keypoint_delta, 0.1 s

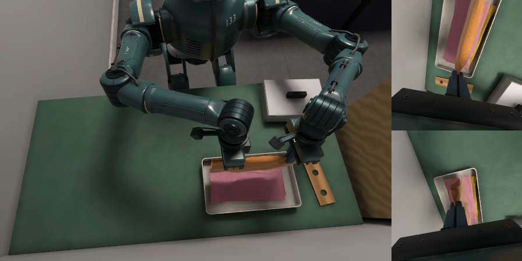R 81 604 124, 2 97 -24, -7 24 97, 2. L 259 605 137, 2 97 -23, -9 23 97, 2. Base. Camera 798, -1 94 34, 100 1 0

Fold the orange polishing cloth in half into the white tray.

R501502489502497494502496485 L501501489502498485502499494 B500500500
